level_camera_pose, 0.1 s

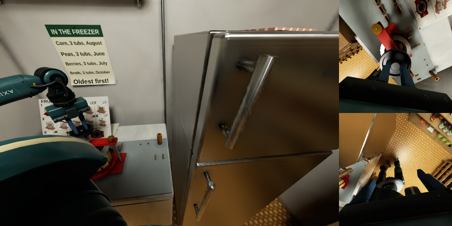R 288 71 22, -1 100 0, 77 1 -64, 110. L -369 314 355, 0 100 0, 64 0 77, 25. Base. Head 34 34. Camera 587, 0 55 83, 100 0 0
R572518255499600500577501436110 L408578339500600500564500577025 B500500500 E500500

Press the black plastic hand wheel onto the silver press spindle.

L408580339500600500564500577000 E499500
